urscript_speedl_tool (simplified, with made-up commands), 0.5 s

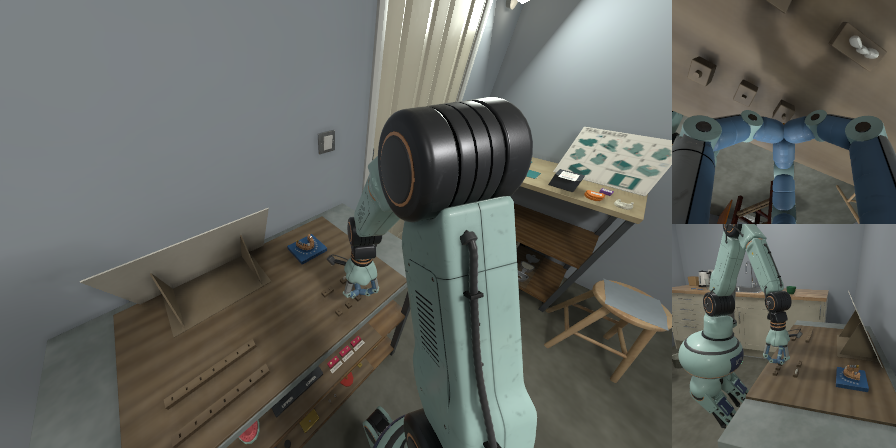R 71 603 425, 1 100 -1, 76 0 65, 0, tips 0 -8 133, 7 4 133, -8 4 133. Base. Camera 650, 0 61 79, 100 0 0

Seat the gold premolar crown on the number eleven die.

speedl(in_tool([0.027, 0.002, -0.056, 0.00, 0.00, -0.09]), a=5)
rq_move(255)
set_thumb([0.000, 0.000, 0.000])
set_index([0.000, 0.000, 0.000])
set_middle([0.000, 0.000, 0.000])
set_base([0.000, 0.000, 0.000])
